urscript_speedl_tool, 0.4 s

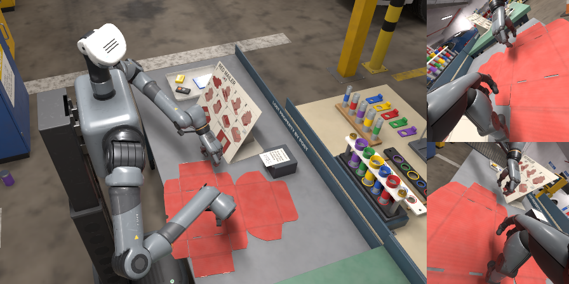R 25 1285 865, -4 100 -2, 16 3 99, 39, tips 17 9 115, 27 84 117, 6 44 75, -13 40 66. L -11 1282 1147, 5 100 -1, -69 4 73, 29, tips 17 -15 108, 27 -78 109, 6 -44 75, -13 -40 67. Base. Camera 1353, 0 71 70, 100 0 0

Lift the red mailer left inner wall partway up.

speedl(in_tool([0.067, 0.042, 0.014, -0.05, 0.06, -0.42]), a=5) # right
rq_move(151) # right
set_thumb([0.000, 0.000, 0.000]) # right
set_index([0.000, 0.000, 0.000]) # right
set_middle([0.000, 0.000, 0.000]) # right
set_ring([0.000, 0.000, 0.000]) # right
speedl(in_tool([0.015, 0.077, 0.010, 0.27, 0.10, 0.30]), a=5) # left
rq_move(176) # left
set_thumb([0.000, 0.000, 0.000]) # left
set_index([0.000, 0.000, 0.000]) # left
set_middle([0.000, 0.000, 0.000]) # left
set_ring([0.000, 0.000, 0.000]) # left
set_base([0.000, 0.000, 0.000])
